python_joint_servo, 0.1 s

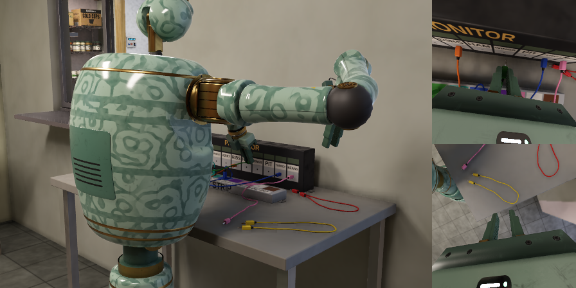R joints 91 87 -69 120 145 -111 -7, 371 -364 1085, 6 29 -96, 98 -22 -1, 23. L joints 93 27 -102 82 81 -71 80, 634 135 922, 47 -2 -88, -9 -100 -2, 11. Torso joints 329. Base. Camera -782 -1026 1311, 72 68 -18, 69 -73 0
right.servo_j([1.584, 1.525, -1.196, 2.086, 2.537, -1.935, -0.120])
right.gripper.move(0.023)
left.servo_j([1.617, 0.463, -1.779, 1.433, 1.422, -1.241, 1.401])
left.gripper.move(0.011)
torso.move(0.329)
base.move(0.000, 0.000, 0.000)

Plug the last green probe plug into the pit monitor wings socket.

right.servo_j([1.584, 1.524, -1.196, 2.085, 2.537, -1.935, -0.121])
left.servo_j([1.565, 0.437, -1.784, 1.381, 1.331, -1.196, 1.471])
left.gripper.move(0.000)
